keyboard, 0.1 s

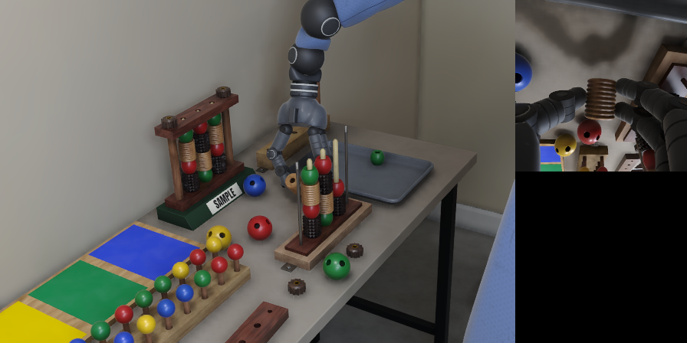R 34 776 1450, -13 92 -38, 87 -7 -48, 31, tips 0 -28 176, 15 25 178, -15 26 178. Base. Camera 840, -3 46 89, 100 7 0

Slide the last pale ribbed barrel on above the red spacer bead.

> r1 w2 k3 j3 x15
